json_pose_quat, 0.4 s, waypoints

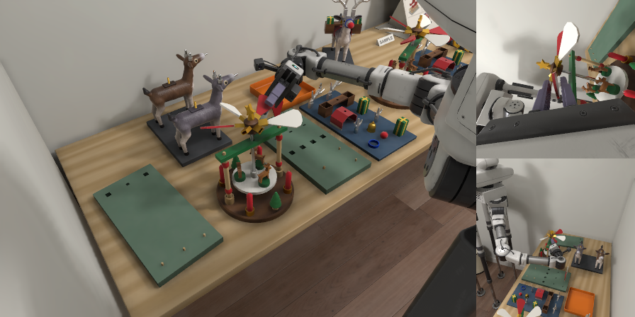R 672 96 219, -70 72 -2, 36 32 -88, 20. Base. Camera 43 370 679, 71 -22 -67, -33 -94 -4
{"arm": {"position": [0.672, 0.096, 0.219], "rotation": [0.694, -0.574, -0.425, 0.093], "gripper": 0.020}, "base": [0.000, 0.000, 0.000]}

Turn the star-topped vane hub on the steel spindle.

{"arm": {"position": [0.699, 0.069, 0.227], "rotation": [0.686, -0.583, -0.424, 0.095]}}
